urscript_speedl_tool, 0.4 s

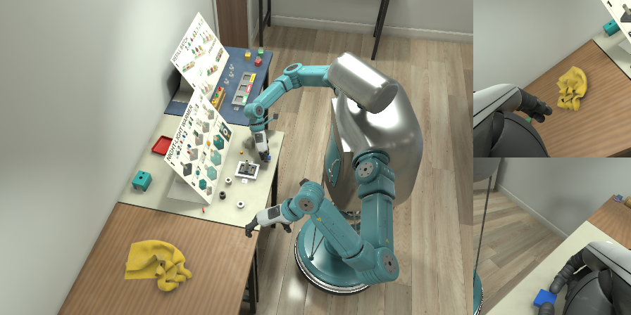R 60 1403 1146, 24 97 -3, -8 -1 -100, 7, tips 18 31 107, 18 61 108, 6 45 65. L 38 1098 611, 0 100 0, 100 0 1, 96, tips 15 12 123, 21 -106 124, 4 -106 125. Base. Camera 1419, -4 77 63, 100 6 0

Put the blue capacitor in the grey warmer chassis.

speedl(in_tool([-0.006, -0.003, -0.005, -0.01, -0.67, -0.08]), a=5) # right
rq_move(255) # right
set_thumb([0.000, 0.000, 0.000]) # right
set_index([0.000, 0.000, 0.000]) # right
set_middle([0.000, 0.000, 0.000]) # right
speedl(in_tool([0.000, 0.000, 0.000, 0.00, 0.00, 0.00]), a=5) # left
rq_move(0) # left
set_thumb([0.000, 0.000, 0.000]) # left
set_index([0.000, 0.000, 0.000]) # left
set_middle([0.000, 0.000, 0.000]) # left
set_base([0.000, 0.000, 0.000])
